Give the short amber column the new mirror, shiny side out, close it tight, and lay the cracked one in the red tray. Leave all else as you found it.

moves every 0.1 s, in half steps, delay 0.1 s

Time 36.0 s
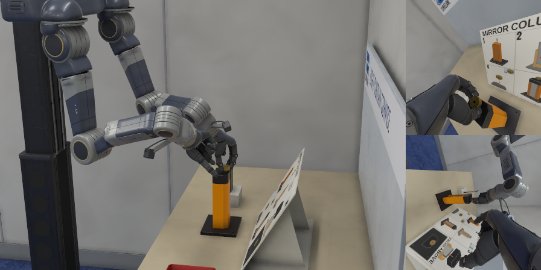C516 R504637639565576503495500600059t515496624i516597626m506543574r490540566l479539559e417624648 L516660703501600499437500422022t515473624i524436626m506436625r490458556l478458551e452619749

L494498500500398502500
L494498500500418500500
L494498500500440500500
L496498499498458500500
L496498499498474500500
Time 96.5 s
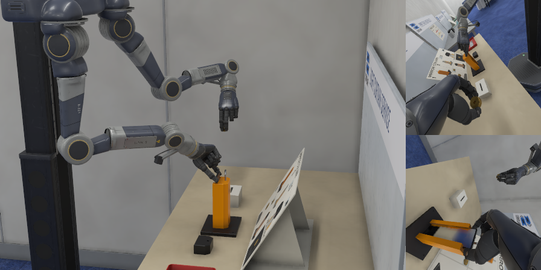C516 R508669705563577488519500598031t514514624i514576626m506545562r489543556l478542551e404625651 L518652797500600500505500600022t514473624i523436625m506436625r490457556l478458551e463610780

R494496500t500498500i500503500
R484476502t500497500i500504500
R471458501t500493500i500508500m500499503r500499502l500499502
R460456487t501486500i500515500m500498507r500498506l501497503
R453468471t501486500i500516500m500498507r500499504l501498505
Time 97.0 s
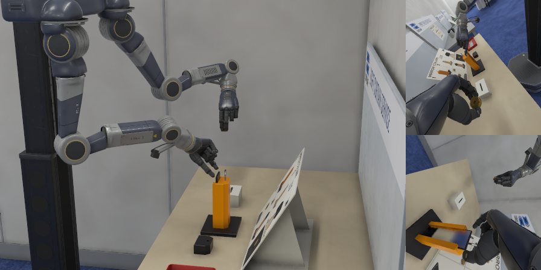C516 R503662704562577488519500598044t514505625i514586626m506544565r490541558l478540553e399625652 L518652797500600500505500600022t514473624i523436625m506436625r490457556l478458551e463610780

R455496445t501491500i501511500m500499507r501498504
R462526421m500501505r500499505
R463540410m500501504l500500502
R465542410r500501503
R468548413r500500502l500500502
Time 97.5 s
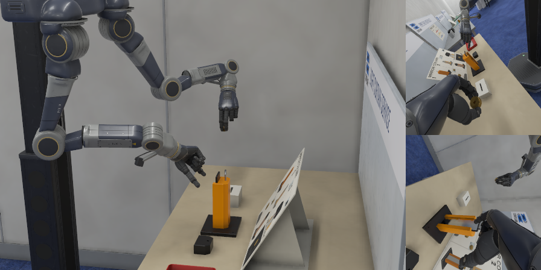C516 R493666687562577488519499598059t515496625i515597626m506543573r490540564l478539557e384623657 L518652797500600500505500600022t514473624i523436625m506436625r490457556l478458551e463610780

R471558419500500498500
R478570427r500500501l501500502
R483582440
R494590458
R503594472
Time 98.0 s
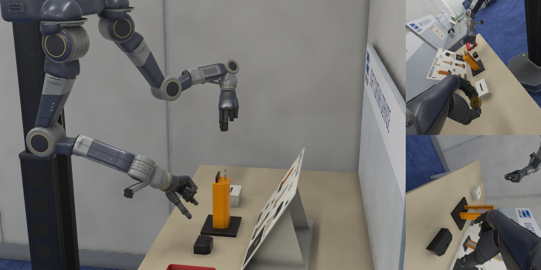C516 R488688667563577489519499598059t515496625i515597626m506544574r490540566l479539559e383622661 L518652797500600500505500600022t514473624i523436625m506436625r490457556l478458551e463610780

R506580484
R504558493 Lt504479494m500511495
R501530498
R500508500
R496500501
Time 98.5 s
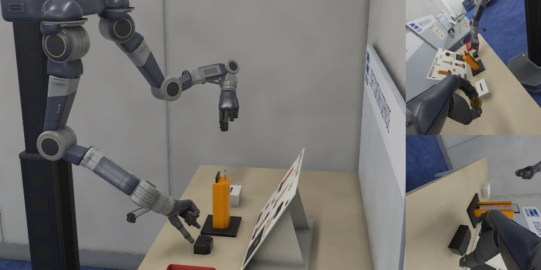C516 R490701665563577488519499598059t515496625i515597626m506544574r490540566l479539559e389624659 L518652797500600500505500600022t516473625i523436625m507437625r490457556l478458551e463610780

Lt501478493m500509496
hold
hold
hold
hold
Lt500478493
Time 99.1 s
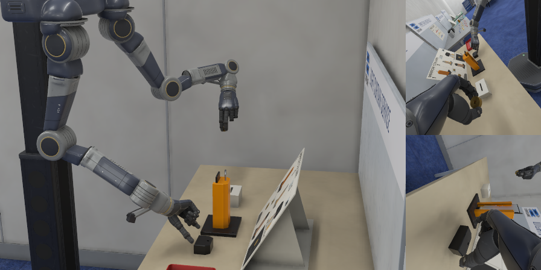C516 R489701665563577488519499598059t515496625i515597626m506544574r490540566l479539559e389624659 L518652797500600500505500600022t516473624i523436625m507437625r490457556l478458551e463610780

R500500500
hold
hold
R498498500
hold
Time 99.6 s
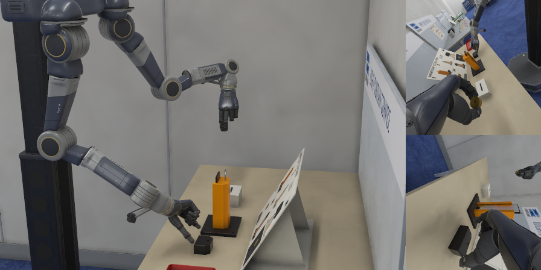C516 R490701665563577488519499598059t515496625i515597626m506544574r490540566l479539559e389624658 L518652797500600500505500600022t515473624i523436625m507436625r490457556l478458551e463610780

R500502498t500503500i500497500
R511516495t500504500i500496500
R527532493498502499500
R531538492t500503500i500497500
R527534493500502500500t500504500i500497500
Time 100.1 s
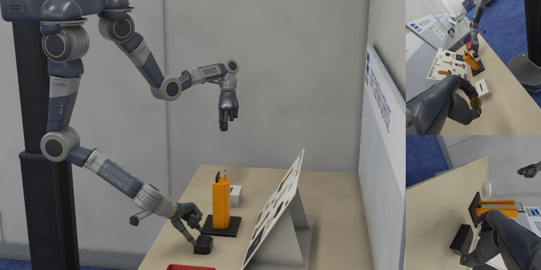C516 R493705665563577487520500598053t515500625i515593626m506544574r490540566l479539559e394625657 L518652797500600500505500600022t515473624i523436625m507436625r490457556l478458551e463610780

R516520496 L497498497500502500500
Rt500504500i500497500
Rt500504500i500497500
Ri500497500
Rt500503500i500497500
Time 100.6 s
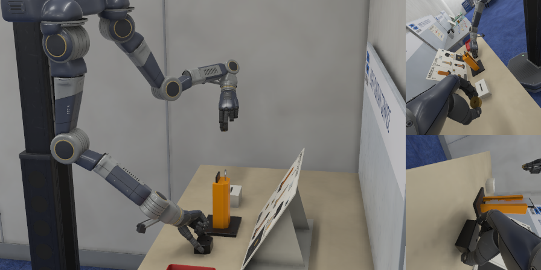C516 R497710664563577487521500598046t515505625i515589626m506544574r490540566l479539559e400625654 L518652797500600500506500600022t515473624i523436625m507436625r490457556l478458551e463610780

Ri500498500
Rt500511500i500490500m500500498r500500498l500500498
Rt501519499i501482499m500500497r500500497
Rt501522499i501479499m500500497l501500497
R498498499t501522498i501478498m500500497r500500497
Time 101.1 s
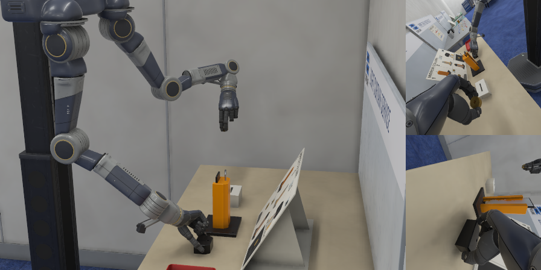C516 R497710664563577487521500598042t515508625i515587626m506544571r490540564l479539557e400625654 L518652797500600500506500600022t515473624i523436625m507436625r490457556l478458551e463610780

Rt501522498m500500497r500500497l501501497
R498494499i502478498m500500497r500500497 L497498497500498500500
R498472499m500500497r500500497l500500498 L499496486500486500500
R498448499m500500497r500500497l500500498 L501494473500472500500
R499430502 L503492462500460500500
R502422508m500500497r500501497l500501498 L503490454500454500500
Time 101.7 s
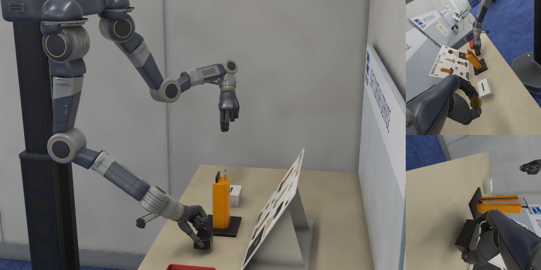C516 R497704664563577487521500598042t515508625i515587626m506544567r490540560l479540554e396625656 L518652794500600500495500600022t515473624i523436625m507436625r490457556l478458551e461612777

R504414517 L504490451502452500500
R508406525 L504492451502450500500
R509404527m500501499r499501499l500501499 L504494451500450500500
R509404529 L504492451500452500500
R510404531 L504492451500452498500
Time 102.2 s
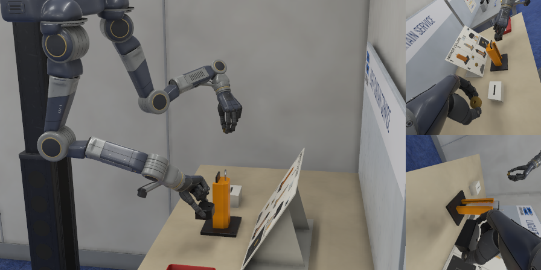C516 R498680669563577487521500598042t515508625i515587626m506544564r490541557l479541552e389624657 L520650781500600500452499587022t515473624i523436625m507436625r490457556l478458551e451619765

R513406534r500502499 L505492453500450498500
R516416546500498500500 L504492451500450500500
R520430557 L504492451500450500500
R525450566 L505492453500452498500
R526470572 L505492455500454498500
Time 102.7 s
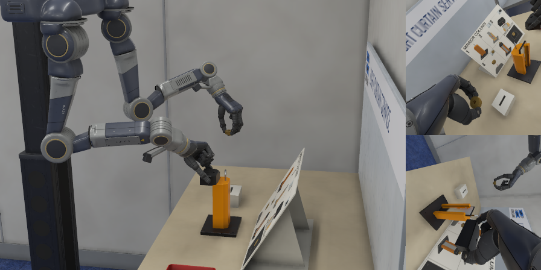C516 R504655683563577487520501598043t515508625i515587626m506545563r490543556l478542551e395625654 L522648767500600500415500552022t515473624i523436625m507436625r490457556l478458551e434624757

R527490576 L503494462500460500500
R525500576501498498500 L501496471500472500500
R523504566 L500496485500486500500
R517504551
R507502529
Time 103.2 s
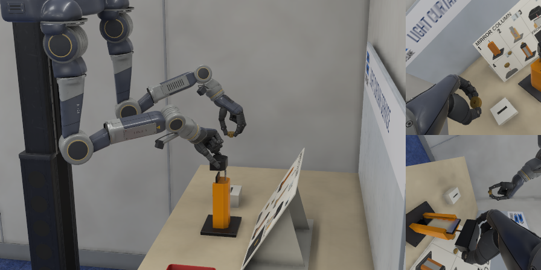C516 R511654700563576487519500598043t515508625i515587626m506545563r490543556l478542551e406625652 L523647760500600500404500528022t515473624i523436625m507436625r490457556l478458551e429625756

L496498499500500498500
L496498499
hold
hold
hold
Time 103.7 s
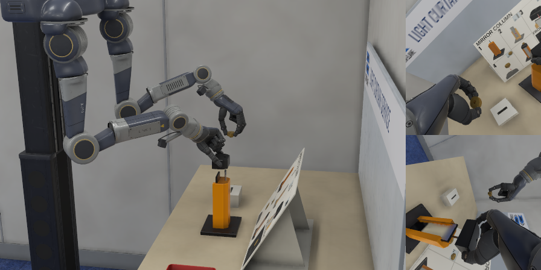C516 R512654704563576488519500598043t515508625i515587626m506545563r490543556l478542551e408625652 L523647760501600500404501528022t515473624i523436625m507436625r490457556l478458551e429625756

hold
R500500498
R499504496500500502500
R499508496
R499508496500500502500
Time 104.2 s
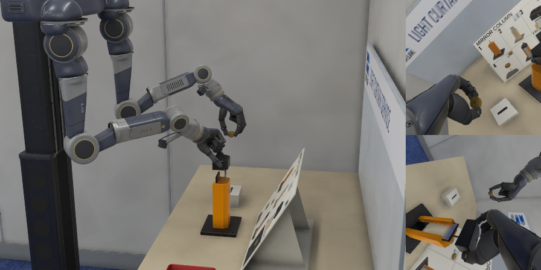C516 R512656704563577488519500598043t515508625i515587626m506545563r490543556l478542551e409625652 L523647760501600500404500528022t515473624i523436625m507436625r490457556l478458551e429625756

R500508498
R500510498 Lt503479493i499511496m499509496
R498510500
R496510499
R496512499
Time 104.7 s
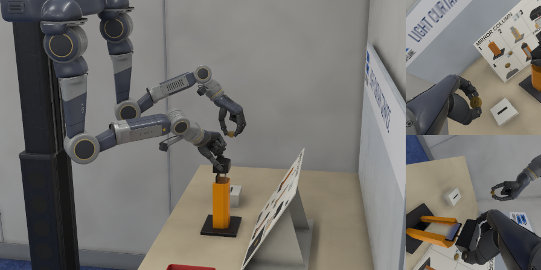C516 R512658704562577488519500598043t515508625i515587626m506545563r490543556l478542551e408625652 L523647760501600500404501528021t515473624i524436625m506436625r490457556l478458551e429625756

R498512500
R500508500
hold
R498498499
hold
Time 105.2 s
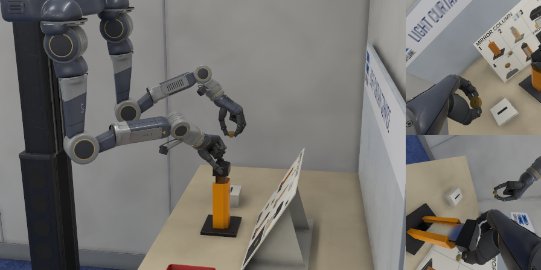C516 R512660704562577488519500598043t515507625i516587626m506545563r490543556l478542551e408625652 L523647760501600500404500528021t515473624i524436625m506436625r490457556l478458551e429625756

hold
R498510499 Lt501479494
R498522499
R498524499
R498520500
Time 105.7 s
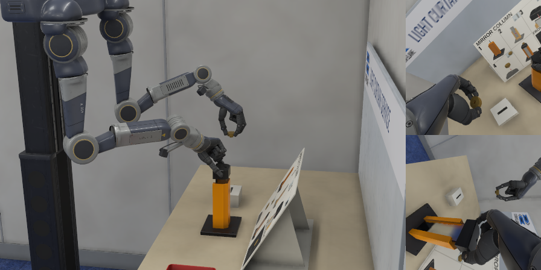C516 R512663703562577488519500598043t515507625i516587626m506545563r490543556l478542551e408625652 L523647760501600500404500528022t515473624i524437625m506436625r490457556l478458551e429625756

R498516500
R498510500
R498506499
R498504499
hold
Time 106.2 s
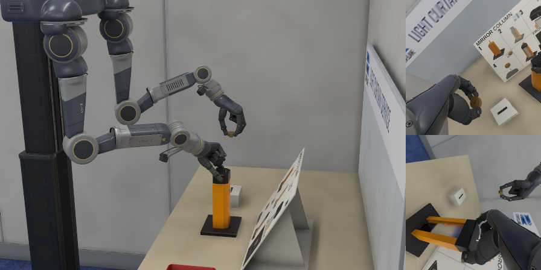C516 R512667704562577488519500598043t515507625i516587626m506545563r490543556l478542551e408625652 L523647760501600500404500528022t515473624i524437625m506436625r490457556l478458551e429625756

hold
R498502499t501511500i501489500
R498502499499500502500t501500500i501500500 L498498499500500502500
Rt500498500i500501500
R496498501t500497500i500502500 L499500496500496500500
R484478502t500496500i500503500 L495500481500480500500
R469456502t500492500i500508500m500499503r500499502l500499501 L488500462500462500500
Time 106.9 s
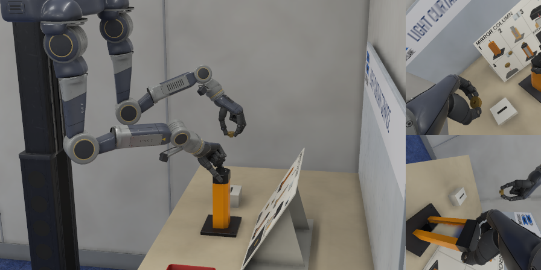C516 R512667704561578487519501598047t515505625i515589625m506545563r490543556l478542551e407625652 L523648759500600500403499525022t515473624i524437625m506436625r490457556l478458551e428625756

R462444489t501492500i500508500m500500506r500497503l501497503 L484500446500446500500
R461444469m500500506r500498506l500498505 L484500436500438500500
R468460438m500500506r500499504 L485502432500434500500
R476478413t500499500m500499505l500500502 L487502431500432500500
R481488402m500499504r500500502l501500502 L487502433502430500500
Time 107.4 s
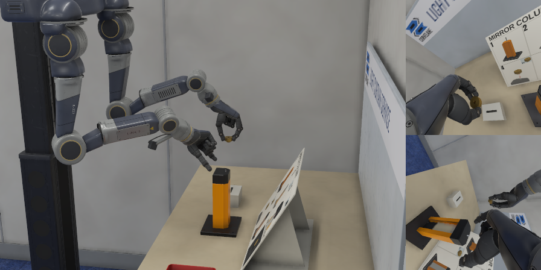C516 R503654695562578488519501598060t515496625i515598625m506544571r490541561l478539556e396625653 L519648743499600500404499472022t515473624i524437625m506436625r490457556l478458551e425625756

R485490399 L488504435501430498500
R483492399500500498500r500500502 L488504435500432498500
R483492399r500500502l500500502 L488504435500432500500
R483494399m500500501r500500502 L490506435500432500500
R483492401500502500500r500500502l500500502 L492510434500432500500
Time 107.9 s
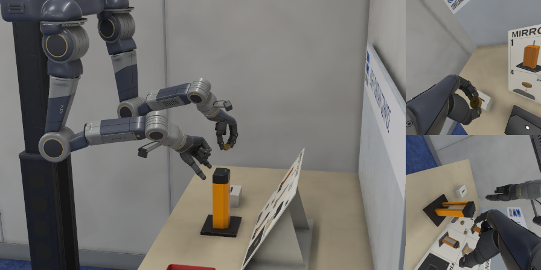C516 R499652670562577488519500598060t515496625i515598625m506543574r490541564l479539558e390624657 L517650727500600500435500424022t515473624i524437625m506436625r490457556l478458551e437623749

R483492401 L492512434498432500500
R484492405 L494514435498432500500
R487494423500500500500 L497514439500434500500e547448416
R490496445 L496516443500438500500e539444418
R493498473 L494518458498456500500e528454441
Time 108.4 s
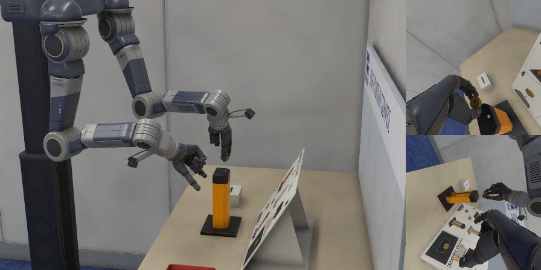C516 R495650643563577488519500598060t515496625i515598625m506543574r490541566l478539560e396625658 L516654707500600501499501400022t515473624i524437625m506436625r490457556l478458551e454610724

R496498493 L494518477498474500500
L496512493
hold
L499500502498500500500
hold
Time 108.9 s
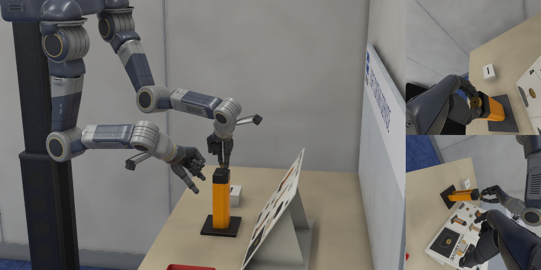C516 R494650640563577488519500598060t515496625i515598625m506543574r490541566l478539560e397625658 L515657702500600500517500401022t515473624i524437625m506436625r490457556l478458551e456606720

hold
L499498502
hold
hold
hold
L499498502
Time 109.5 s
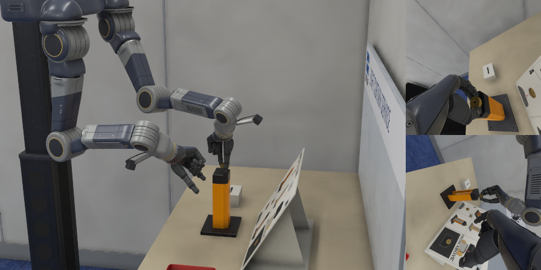C516 R494650641563577488519500598060t515496625i515598625m506543574r490541566l478539560e397625658 L515657702500600500517500401022t515473624i524437625m506436625r490457556l478458551e456606720

R499498504 L499498504
hold
L499498504
hold
Li498511496m500508497
L499500502
L499504504
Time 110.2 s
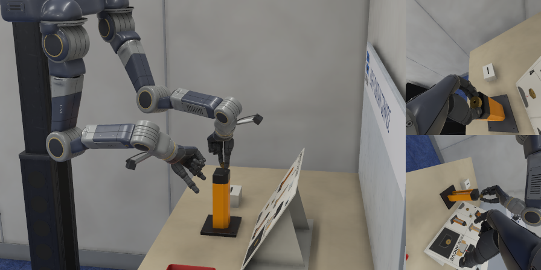C516 R494650641563577488519500598060t515496625i515598625m506543574r490541566l478539560e397625658 L515657703500600500517500401022t515473624i524437625m506436625r490457556l478458551e457606721

L499506504501498498500
L499506504
L499506502500500500500
L497506503
L497504503
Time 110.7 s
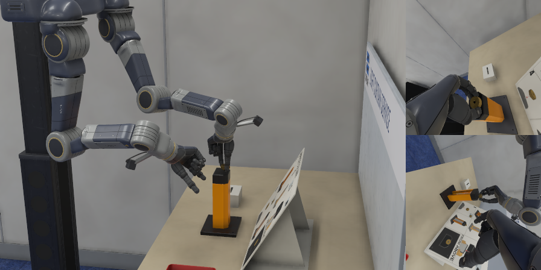C516 R494650641563577488519500598060t515496625i515598625m506543574r490541566l478539560e397625658 L516659703500600500517500402022t515473624i523437625m506436625r490457556l478458551e457606721

hold
hold
L497504503500516500500
L497504503500536500500t502480494i498510497m500507498
L497504503500564500500
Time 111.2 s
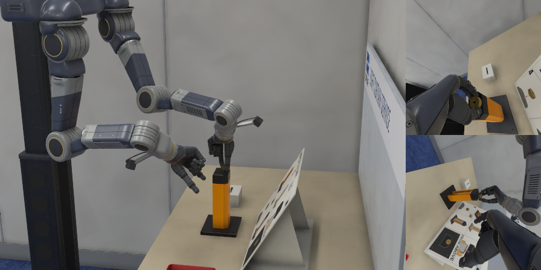C516 R494650641563577488519500598060t515496625i515598625m506543574r490541566l478539560e397625658 L516659703501600500509500400022t515473624i523437625m506436625r490457556l478458551e455609722

L497504503500588500500t502481495
L497504503500600502500
L497504503500602502500
L497504503500602500500t500482495i499510497m500506498
R499500502 L497504503500602500500
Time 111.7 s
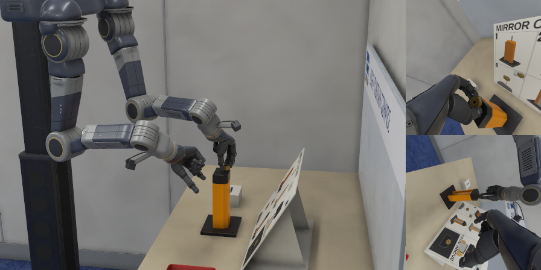C516 R494650641563577488519500598060t515496625i515598625m506543574r490541566l478539560e397625658 L516659703500600500432500426022t516473625i523436625m506436625r490457556l478458551e441621741

L497504503500602500500
L497504503500600500500
L495506503500598500500
L495506503500594500500
L495504503500590500500
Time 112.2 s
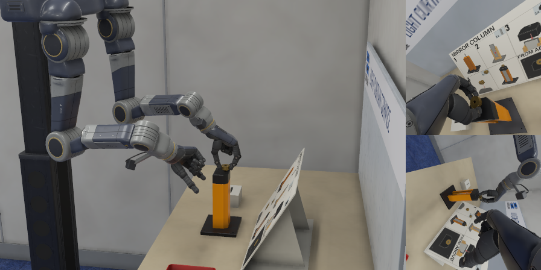C516 R494650641563577488519500598060t515496625i515598625m506543574r490541566l478539560e397625658 L516659703500600500400500501022t516473624i524436625m506436625r490457556l478458551e430624753

L497504503500588500500
L497506505500590500500
L497504505500594500500
L497504505500596500500
L497506505498600500500e573488496
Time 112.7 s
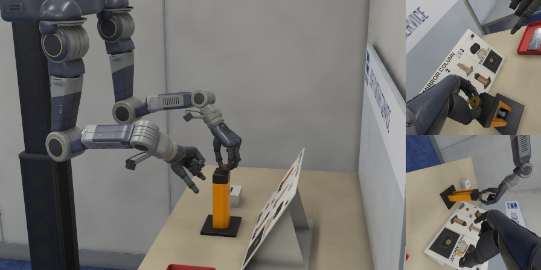C516 R494650641563577488519500598060t515496625i515598625m506543574r490541566l478539560e397625658 L516659703500600501442499581022t515472624i524436625m506436625r490457556l478458551e435624753

L497504505499602502500
L497504505500602502500
L497504503500602500500
L497504503500602500500
L497504505500600502500
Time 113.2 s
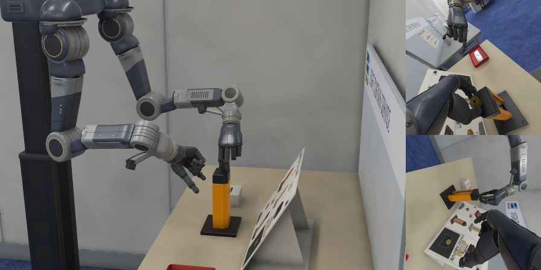C516 R494650641563577488519500598060t515496625i515598625m506543574r490541566l478539560e397625658 L516659703501600500531500595022t515473624i524436625m506436625r490457556l478458551e459616751

L499504504500600502500
L499504502500594502500
L497502503500576500500
L497502503500556500500
L497504503500538500500
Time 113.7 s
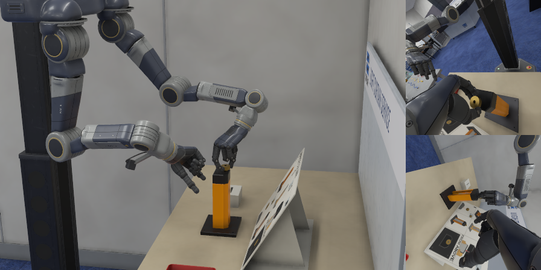C516 R494650641563577488519500598060t515496625i515598625m506543574r490541566l478539560e397625658 L516659703500600500588500547022t515472624i524436625m506436625r490457556l478458551e474604746

L497502503502522500500
L497498503502510500500
L499494502
L499492502
hold
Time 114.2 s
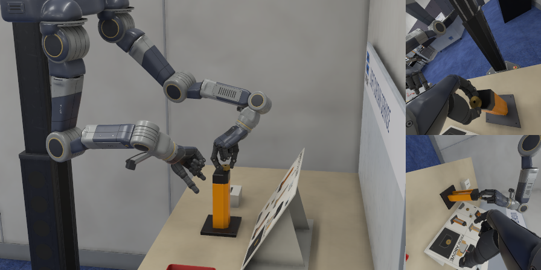C516 R494650641563577488519500598060t515496625i515598625m506543574r490541566l478539560e397625658 L516659703500600501596500530022t514472624i524436625m506435625r490457556l478458551e477600743

L497492503
hold
hold
L497498503
hold
hold
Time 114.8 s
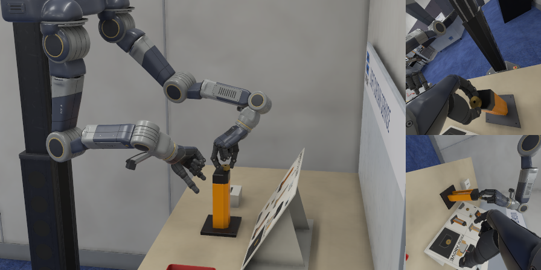C516 R494650641563577488519500598060t515496625i515598625m506543574r490541566l478539560e396625658 L516659703500600500596500530022t514473624i524436625m506435625r490457556l478458551e477600743

hold
hold
Lt503483496m500508497
L497498503
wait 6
L499496502500498500500t502490497i499506498m500505498
L499494502500494500500t500498500i500501500m500501500
L499494502500484500500t500501500i500499500m500499500
L499496502500470500500t500502500i500498500m500498500
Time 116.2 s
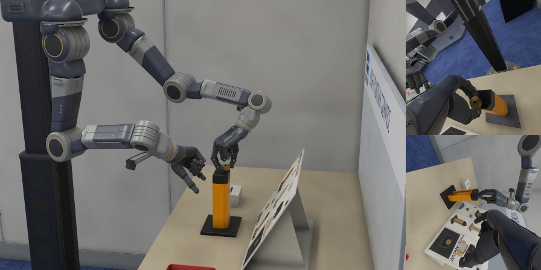C516 R494650641563577488519500598060t515496625i515598625m506543574r490541566l478539560e396625658 L516659703500600501595500531023t514473625i524436625m506435626r490457556l478458551e477601744

L497498503500438498500t500504500i500497500m500497500
L496500501500408498500t501505500i500496500m500496500r500501501l500501501
L496502501500394500500t501503500i500496500r500501502l500500503
L498500500500392500500t501500500r500502506l500501504
L498500500500390498500m500500499r500501504l501502506
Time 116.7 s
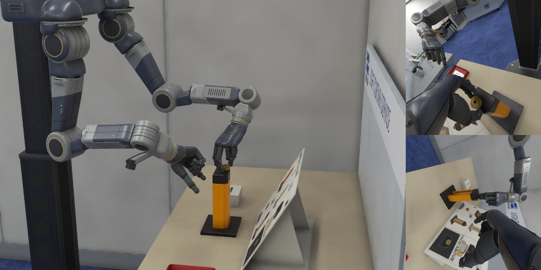C516 R494650641563577488519500598060t515496625i515598625m506543574r490541566l478539560e397625658 L516659703500600501556499583033t515478625i524431625m506430626r490458557l478458552e464613750

L498500500500390498500r501503504l501502503
L496500501500390500500r501502503l501500502
L496500501500392500500r500501503l500500502
L498500499500396498500l500500502
L499500496500402498500
